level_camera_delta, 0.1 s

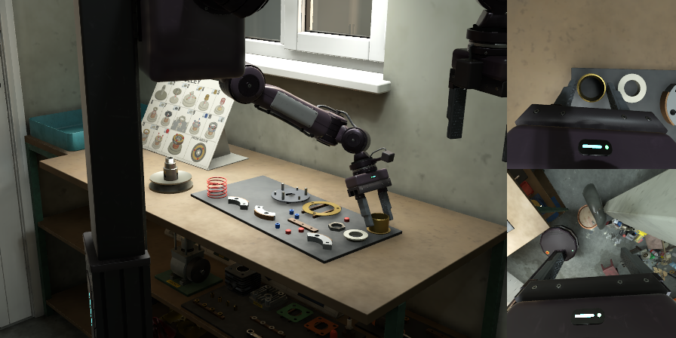R 316 239 856, 0 100 0, 33 0 -94, 110. L 320 628 1508, 27 88 -38, -82 0 -57, 58. Base. Camera 1466, 0 31 95, 100 0 0

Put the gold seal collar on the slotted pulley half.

R500500500500500500500 L500500500500500500457 B500500500
